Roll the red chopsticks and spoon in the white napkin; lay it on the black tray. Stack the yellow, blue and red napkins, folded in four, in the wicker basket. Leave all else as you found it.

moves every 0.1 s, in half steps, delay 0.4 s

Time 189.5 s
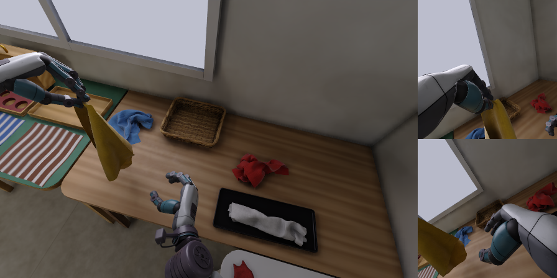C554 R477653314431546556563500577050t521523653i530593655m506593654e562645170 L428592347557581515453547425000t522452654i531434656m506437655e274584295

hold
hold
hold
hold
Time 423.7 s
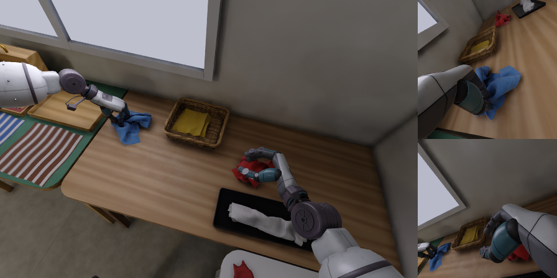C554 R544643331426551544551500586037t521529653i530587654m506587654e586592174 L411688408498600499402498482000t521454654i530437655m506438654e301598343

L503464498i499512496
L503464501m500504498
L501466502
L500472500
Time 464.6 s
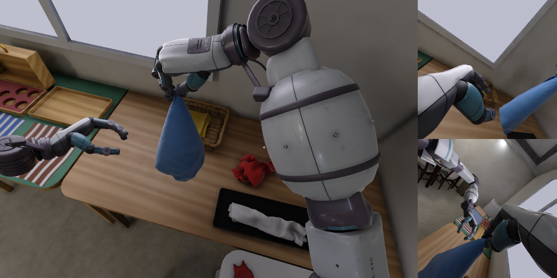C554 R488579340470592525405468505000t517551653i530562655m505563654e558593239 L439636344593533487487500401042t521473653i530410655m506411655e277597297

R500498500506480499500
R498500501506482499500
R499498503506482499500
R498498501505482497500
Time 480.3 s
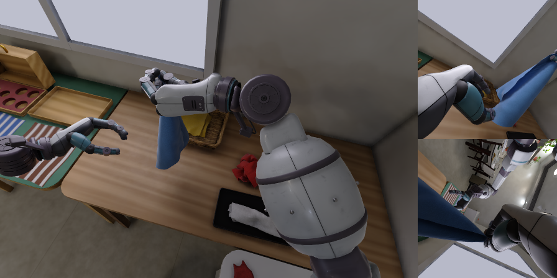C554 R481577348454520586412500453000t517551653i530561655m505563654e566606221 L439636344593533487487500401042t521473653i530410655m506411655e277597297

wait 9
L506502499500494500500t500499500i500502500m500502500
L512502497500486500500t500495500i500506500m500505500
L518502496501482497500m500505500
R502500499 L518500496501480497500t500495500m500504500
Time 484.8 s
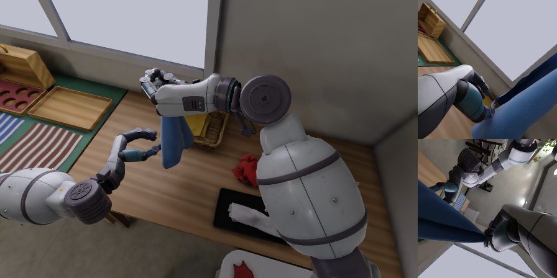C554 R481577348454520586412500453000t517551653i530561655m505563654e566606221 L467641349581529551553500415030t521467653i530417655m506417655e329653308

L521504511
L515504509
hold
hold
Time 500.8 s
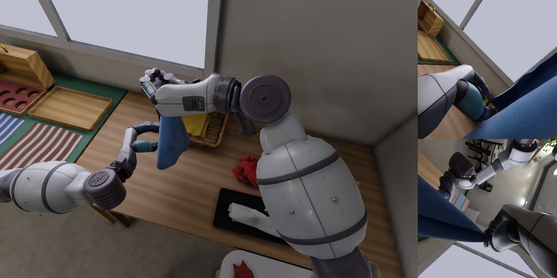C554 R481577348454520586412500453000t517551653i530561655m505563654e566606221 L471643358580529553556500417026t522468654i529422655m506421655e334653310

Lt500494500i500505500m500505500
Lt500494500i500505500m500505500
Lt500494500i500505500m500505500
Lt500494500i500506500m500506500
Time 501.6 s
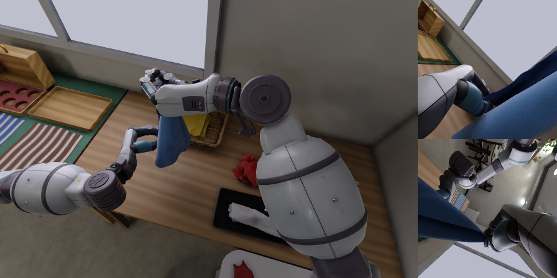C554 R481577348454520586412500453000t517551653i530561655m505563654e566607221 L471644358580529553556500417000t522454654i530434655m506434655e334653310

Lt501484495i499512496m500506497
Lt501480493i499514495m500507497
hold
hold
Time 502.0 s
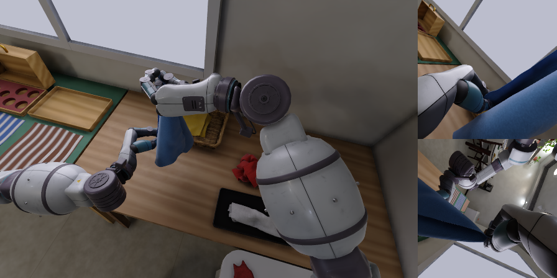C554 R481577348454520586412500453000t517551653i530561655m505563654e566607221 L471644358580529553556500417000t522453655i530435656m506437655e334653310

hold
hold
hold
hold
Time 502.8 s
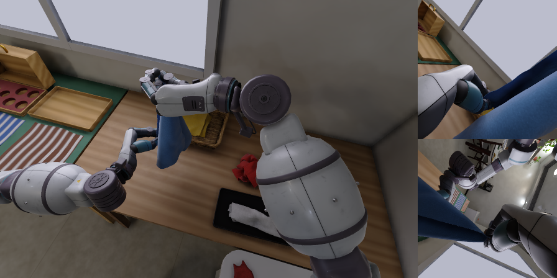C554 R481577348454520586412500453000t517551653i530561655m505563654e566607221 L471644358580529553556500417000t520452654i531436655m505442653e334653310

R519506488485506509500 L474486504501508513500e464462510
R519510488483506511500 L474486507501508513500e462460511
R519510488483506511500 L471484506501508513500e463460509
R518512487481508512500 L472482503502508515500e464462506
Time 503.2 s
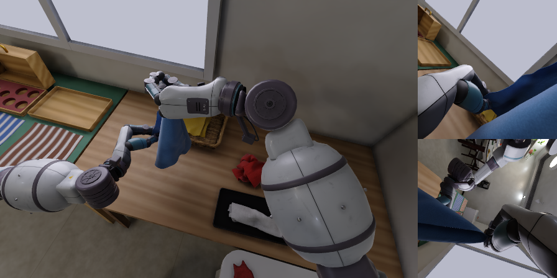C554 R483578346456525586411491456000t517551653i530562655m505563654e568606218 L467642358579533551553504415000t520452654i531436655m505442653e330650311

R517510485481508512500 L472478503502508515500e464458506
R517512485481508512500 L472478503502508515500
R518516487480508513500 L472476503501508516500
R519518488478508514500 L470474505502510518500
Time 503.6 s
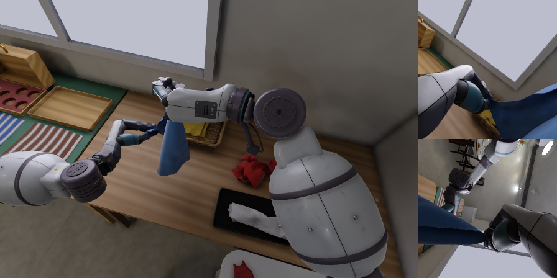C554 R487580344457532585410480462000t517551653i530562655m505563654e570605214 L461639359578540548548510413000t520451654i531436655m505442653e322643313

R518520487478508514500 L472472503502510518500
R515520486480508513500 L473470502503508517500
R514520489480508513500e509494473 L477470500502508515500
R511520491481508514500e509492476 L478470499502510515500
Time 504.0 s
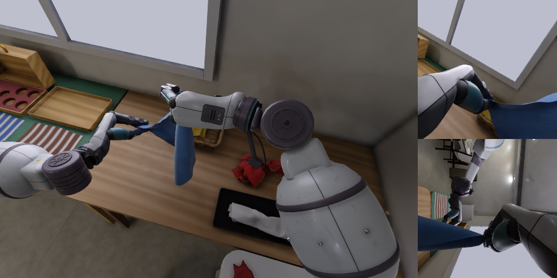C554 R491583340459540582410467472000t518551653i530562655m505563654e572605208 L455635360576549544541517410000t520451654i531436655m505442653e314634314

R511520491481508512500e508494479 L479472501501510516500
R509522492481508512500 L481474500501508516500
R507518493483508511500 L483472499502508515500
R507520493483508511500 L486472500501508513500m501502499e482462502
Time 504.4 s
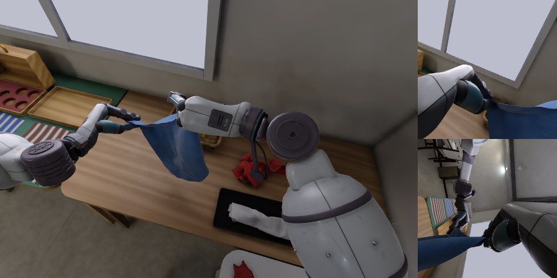C554 R494588338460549578413454483000t518551653i530562655m505563654e573604203 L450629360572556540533523408000t520451654i531436655m505442653e307625314

R507520493483506511500 L486474500501506513500e485464502
R506518494485506509500 L487474498503506512500
R504518495485506509500 L489478497502506511500
R502518496486506508500 L490478499500506512500
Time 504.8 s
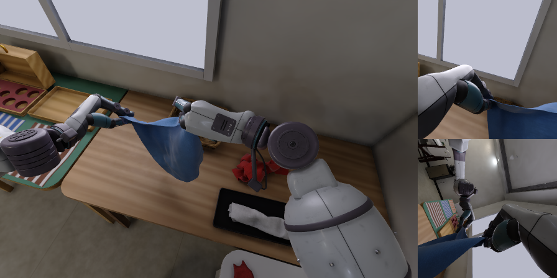C554 R496593336460555573416446495000t518551653i530562655m505563654e575604199 L446623360568564536524527407000t520451654i531436655m505442653e303617315

R501512497491504505500 L494486499
hold
L500500500
hold
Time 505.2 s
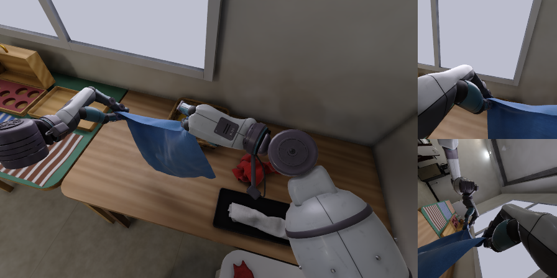C554 R497597334459560568420440505000t518551653i530562655m505563654e575603196 L443618359564569534518530406000t520451654i531436655m506442653e300611315

hold
hold
hold
hold
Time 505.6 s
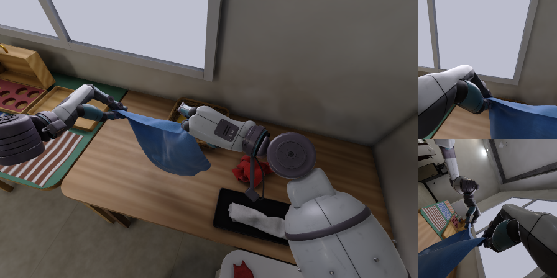C554 R497598334459561567421439508000t518551653i530562655m505563654e576603196 L442617359562571533516530406000t520451654i531436655m506442653e300609315

hold
hold
hold
hold
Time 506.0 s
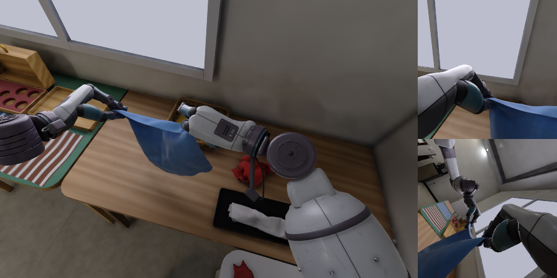C554 R497598334459561567421439507000t518551653i530562655m505563654e576603196 L442617359562571533516530406000t520451654i531436655m506442653e300609315

R500506500495502503500 L497490499500504504500
R501514497488504507500 L493480497501506509500
R501520497485506509500 L491472496502506511500
R501520497485506509500e504494491 L491472496503506512500
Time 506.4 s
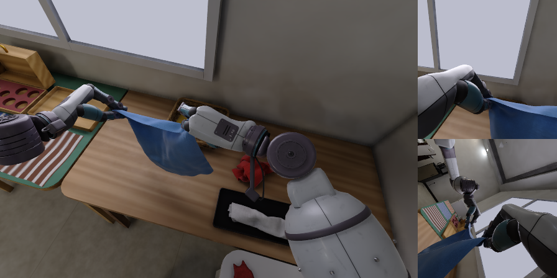C554 R497598334459561567421439507000t518551653i530562655m505563654e576603196 L442617359562571533516530406000t520451654i531436655m506442653e300609315

R499520498485506509500e503492493 L492474498501506513500
R499520498483508511500e503494493 L493472497501508513500
R499524498483508511500e503494493 L495470496501508513500
R500524496482508513500 L496468493502508515500
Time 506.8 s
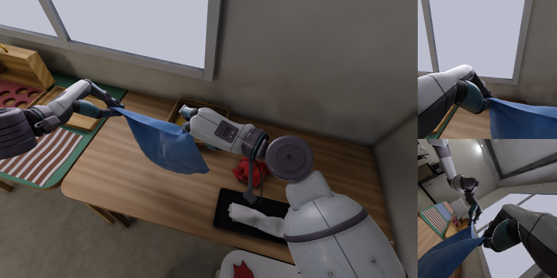C554 R497601334458564564425436515000t518551653i530562655m505563654e576603195 L441613359559574532511532406000t520451654i531436655m506442653e299607315

R499524498482508513500e500504496 L497468492501508516500
R499526498481508512500e498514497 L499468491501508516500
R494528499480508513500 L500466493502510515500
R490528499480508513500 L500464493503510517500e515474512
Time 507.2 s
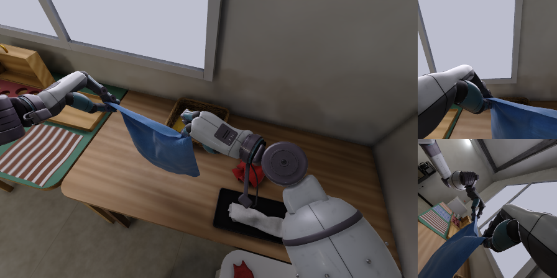C554 R497606333456568558431433527000t518551653i530562655m505563654e576602193 L439607358553579530503534406000t520451654i531436655m506442653e299603316

R488528500480508513500 L501464490502508518500e519472516
R488526500480508513500 L503464489501508516500
R488528500480510513500 L504470488501510516500
R488524503480510513500 L503468489502510515500
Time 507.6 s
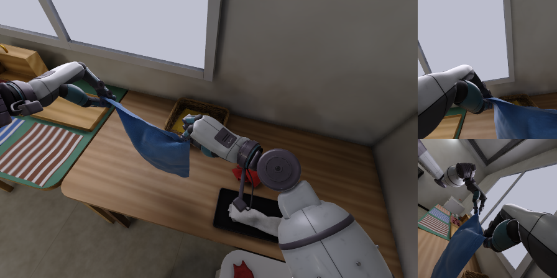C554 R496612332452572550440431540000t518551653i530562655m505563654e576604193 L439601356546585528492535407000t520451654i531436655m506442653e301599318

R486524504481508512500 L503470489502508515500
R486522504481508512500 L505472490502506515500
R485522502483508511500 L510474489502508515500
R486518504483506511500 L510474489502508515500
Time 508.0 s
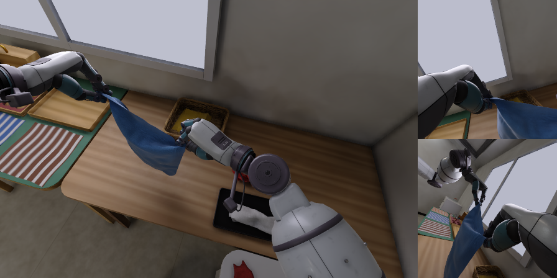C554 R493617332448574543449433554000t518551654i530562655m505562654e576602193 L439594353537589526482534408000t520451654i531436655m506442653e305594321

R485520502485506509500 L509476488501506513500
R486518504485506509500 L509478488500506512500
R485516502485506509500e502476511 L512480488502506511500
R485514502486506508500e500476512 L510480489502506511500e520480513
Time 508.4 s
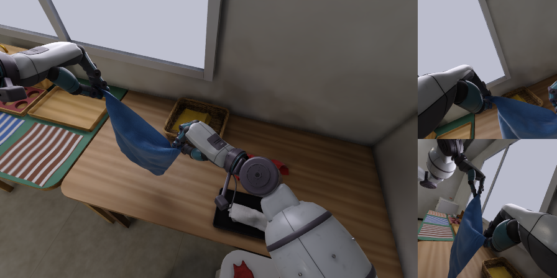C554 R490622333444574536458437565000t518551654i530562655m505562654e576600194 L440588351528592526473533410000t520451654i531436655m506442653e310590325

R492508503e500488507 L506488494
Re499496503
R500500500
hold
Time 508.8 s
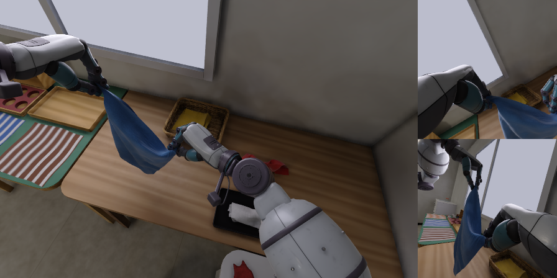C554 R487626333439574530465442574000t518551654i530562655m505562654e576597197 L442584348522594526467532411000t520451654i531436655m506442653e315587328

hold
hold
hold
hold
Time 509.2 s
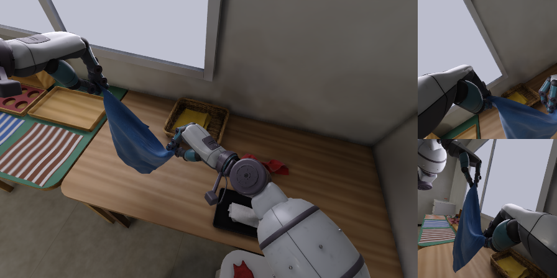C554 R486626333439574529467443575000t518551654i530563655m505562654e576596198 L442582348520595526465531412000t520451654i531436655m506442653e317585329

R500500500498500501500
hold
hold
hold
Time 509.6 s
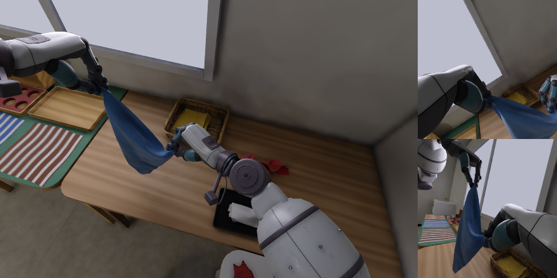C554 R486626333439574529467443575000t518551654i530563655m505562654e576596198 L442582348520595526465531412000t520451654i531436655m506442653e317585329

hold
hold
hold
hold
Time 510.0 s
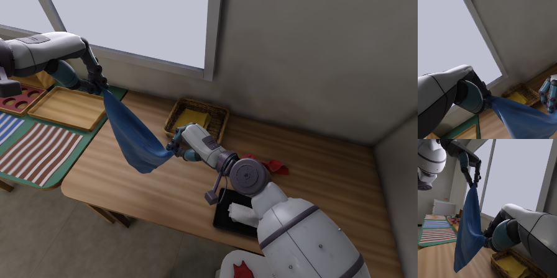C554 R486626333439574529467443575000t518551654i530563655m505562654e576595198 L442582348520595526465531412000t520451654i531436655m506442653e317585329

hold
hold
hold
hold
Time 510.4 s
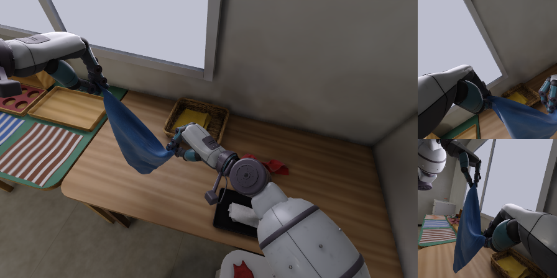C554 R486626333439574529467443575000t518551654i530563655m505562654e576595198 L442582348520595526465531412000t520451654i531436655m506442653e317585329

hold
hold
hold
hold
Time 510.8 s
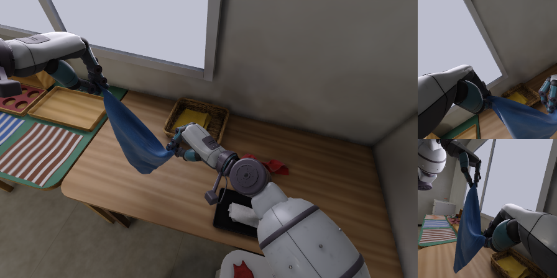C554 R486626333439574529467443575000t518551654i530563655m505562654e576595198 L442582348520595526465531412000t520451654i531436655m506442653e317585329

hold
hold
hold
hold
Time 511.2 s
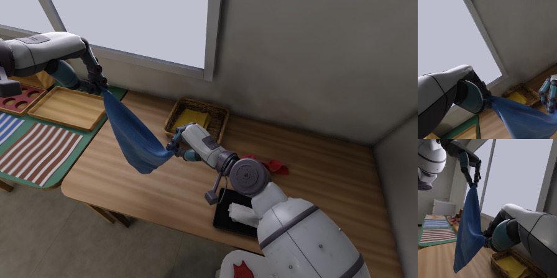C554 R486626333439574529467443575000t518551654i530563655m505562654e576595198 L442582348520595526465531412000t520451654i531436655m506442653e317585329

hold
hold
hold
hold
hold
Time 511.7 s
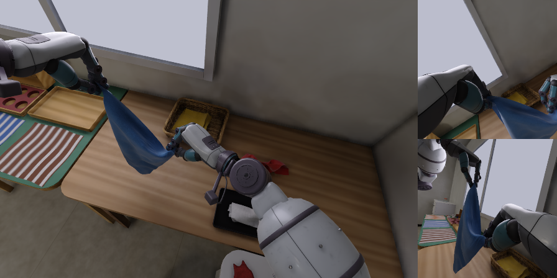C554 R486626333439574529467443575000t518551654i530563655m505562654e576595198 L442582348520595526465531412000t520451654i531436655m506442653e317585329

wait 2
R496512500495504503500
R489524502493510507500
R485532502490512511500
R483532503488512512500
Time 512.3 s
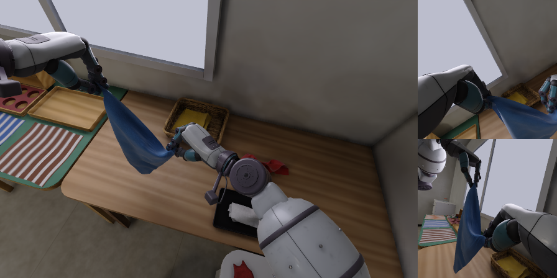C554 R486626333439574529467443575000t518551654i530563655m505562654e576595198 L442582348520595526465531412000t520451654i531436655m506442653e317585329

R483534506488514512500
R478534506488514512500 L500500500
R474534507487516513500
R474530507484516512500
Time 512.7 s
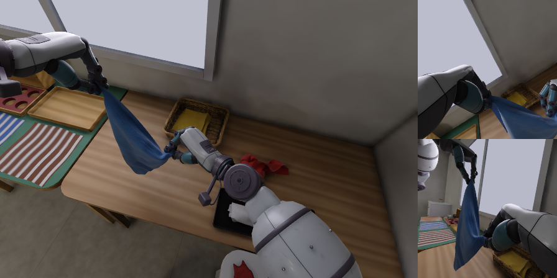C554 R483631334436572528475446580000t518551654i530563655m505562654e576595198 L442582348520595526465531412000t520451654i531436655m506442653e317585329

R474526507484516512500
R474524507486514511500
R474522507488514512500
R478516506491512508500
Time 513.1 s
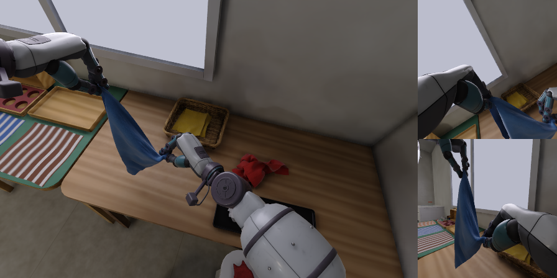C554 R478638335432568529489452587000t519551654i530563655m505562654e575594202 L442583348520595526465531412000t520451654i531436655m506442653e317585329

R485512502493506504500
hold
hold
R500500500
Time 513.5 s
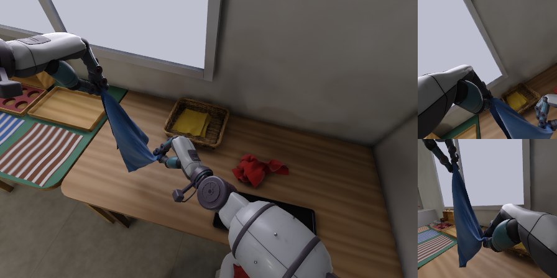C554 R473642337429564530503460592000t519551654i530563655m505562654e574587209 L442583348520595526465531412000t520451654i531436655m506442653e317585329

hold
Rt503511496i499494497m500502499
Rt502493499i500511501m500516501
Rt502476500i500524501m500526502
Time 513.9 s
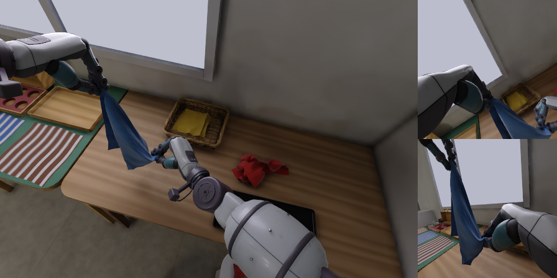C554 R471643337429564530504462592000t519551654i530563655m505562654e573584211 L442583348520595526465531412000t520451654i531436655m506442653e317585329

Rt503473500i500529499m501520500
Rt501477500i499523498m501517500
Rt500490500i500511499
Rt500498500i500503500
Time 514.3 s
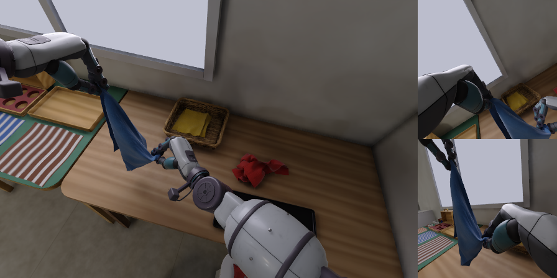C554 R471643337429564529504462593001t519548653i530567656m505571654e573584211 L442583348520595526465531412000t520451654i531436655m506442653e317585329

hold
hold
hold
hold
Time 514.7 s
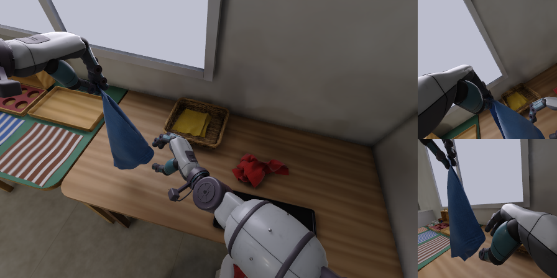C554 R471643337429564529504462592050t521522653i530593655m506592655e573584211 L442582348520595526465531412000t520451654i531436655m506442653e317585329

hold
hold
R514494496498502504500
R527488490497504507500
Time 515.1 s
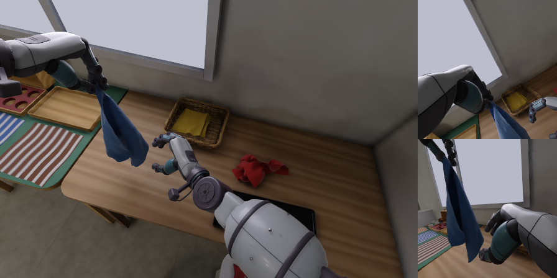C554 R471643337429564529504462592049t521523654i530593655m506593655e573584211 L442582348520595526465531412000t520451654i531436655m506442653e317585329

R535484488496506509500
R535484488495506510500e511500468
R530488488495506510500e511500468
R528492488494506513500
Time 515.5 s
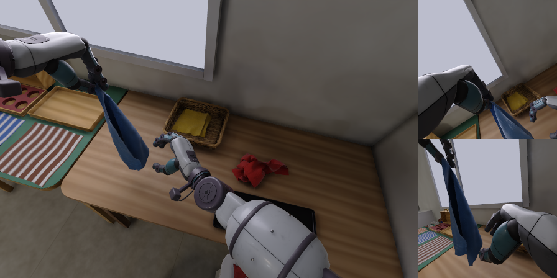C554 R473642337428563529506463593049t521523654i530593655m506593655e573584210 L442583348520595525465531412000t520451654i531436655m506442653e317585329

R525496487492508517500
R524500485488510519500
R519500486488512522500
R518504487487514525500
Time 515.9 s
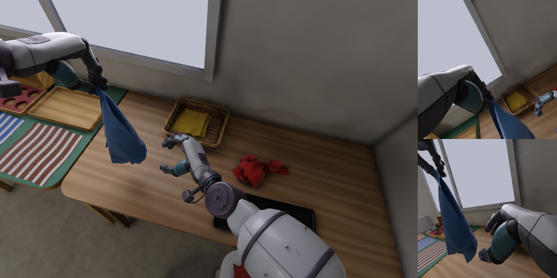C554 R480639334425559531512467594049t521523654i530593655m506593655e576584203 L442582348520595526465531412000t520451654i531436655m506442653e317585329

R515506486487514525500
R514504484488514522500e503498482
R509504485488512522500e503490486
R505502485489510521500e503494486
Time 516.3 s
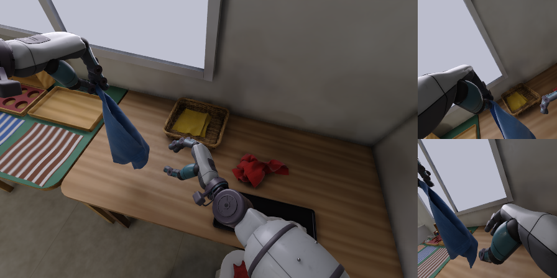C554 R484638331419550532524478595049t521523654i530593655m506593655e577587197 L442582348520595525465531412000t520451654i531436655m506442653e317585329

R502506487488510519500e503498489
R501504490491510515500e502496492
R500504493494506509500e501494497
hold
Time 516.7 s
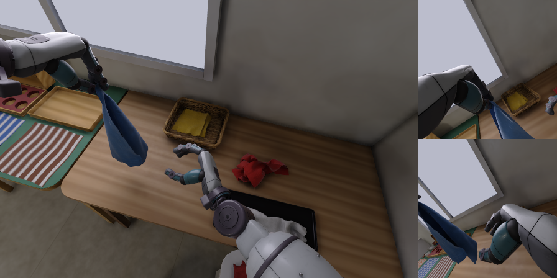C554 R486639328415539536535491593049t521523654i530593655m506593655e578588192 L442582348520595526465531412000t520451654i531436655m506442653e317585329

hold
hold
hold
hold
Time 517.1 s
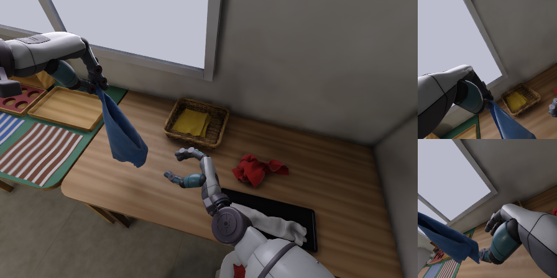C554 R487639326414533539541500591049t521523654i530593655m506593655e579588190 L442582348520595526465531412000t520451654i531436655m506442653e317585329

hold
hold
hold
hold
